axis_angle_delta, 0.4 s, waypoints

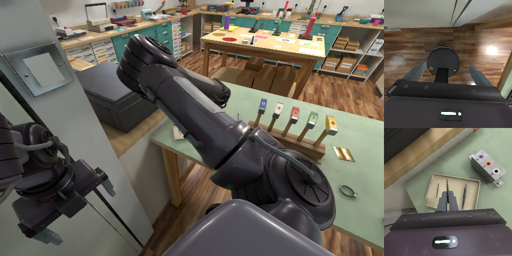R 465 -538 861, 59 -16 -79, -40 -91 -13, 4. L 374 -41 1000, 0 0 -100, 0 -100 0, 110. Camera 105 -69 1377, 44 -59 -67, -80 -60 0

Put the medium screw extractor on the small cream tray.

right position: 0.1 0.3 -1.3; rotation: -0.59 0.24 0.77 10.9; gripper: 0.0
left position: 0.0 0.0 0.0; rotation: -0.76 -0.65 0.02 0.1
